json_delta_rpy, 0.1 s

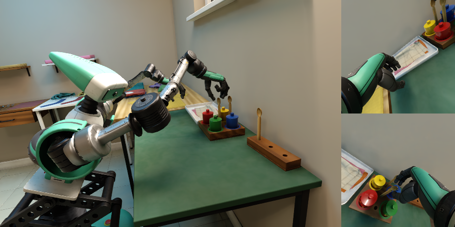R 723 7 951, 14 1 -99, 99 0 14, 24, tips 15 27 124, 24 67 125, 6 66 125, -10 41 66, -21 39 59. L 587 284 902, 18 0 -98, -98 5 -18, 41, tips 14 -19 124, 21 -75 125, 4 -75 126, -13 -75 122, -28 -77 109. Base. Camera 397 -838 1189, 12 94 -31, 98 -16 -11

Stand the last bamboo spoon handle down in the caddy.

{"right": {"position": {"x": 0.7, "y": -0.5, "z": 6.7}}}
